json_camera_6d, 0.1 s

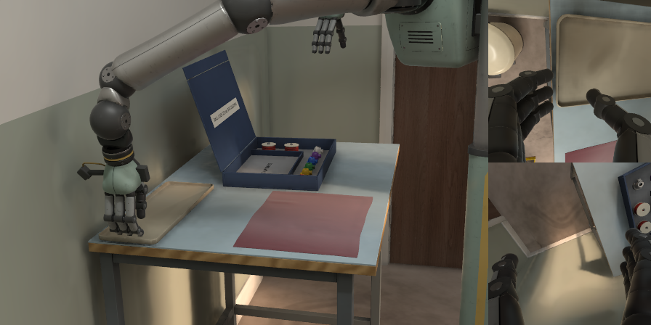R 282 -374 2101, 4 96 28, -58 25 -78, 126, tips 0 -75 145, 23 74 147, 0 74 147, -23 74 147. L -227 120 1361, 12 86 49, 27 -50 82, 41, tips 0 30 145, 23 -28 147, 0 -28 147, -23 -28 147. Base. Camera 535, -4 -96 -28
{"right": {"position": [0.282, -0.374, 2.101], "rotation": [0.813, 0.133, -0.568, -0.582, 0.246, -0.775], "gripper": 0.126, "thumb": [0.000, -0.075, 0.145], "index": [0.023, 0.074, 0.147], "middle": [0.000, 0.074, 0.147], "ring": [-0.023, 0.074, 0.147]}, "left": {"position": [-0.227, 0.120, 1.361], "rotation": [-0.955, -0.039, 0.295, 0.275, -0.502, 0.820], "gripper": 0.041, "thumb": [0.000, 0.030, 0.145], "index": [0.023, -0.028, 0.147], "middle": [0.000, -0.028, 0.147], "ring": [-0.023, -0.028, 0.147]}, "base": [0.000, 0.000, 0.000]}

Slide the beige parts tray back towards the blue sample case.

{"right": {"position": [0.282, -0.374, 2.101], "rotation": [0.813, 0.133, -0.568, -0.582, 0.245, -0.776], "gripper": 0.126, "thumb": [0.000, -0.075, 0.145], "index": [0.023, 0.074, 0.147], "middle": [0.000, 0.074, 0.147], "ring": [-0.023, 0.074, 0.147]}, "left": {"position": [-0.227, 0.136, 1.370], "rotation": [-0.954, -0.041, 0.296, 0.276, -0.501, 0.820], "gripper": 0.040, "thumb": [0.000, 0.030, 0.145], "index": [0.023, -0.028, 0.147], "middle": [0.000, -0.029, 0.147], "ring": [-0.023, -0.028, 0.147]}, "base": [0.000, 0.000, 0.000]}
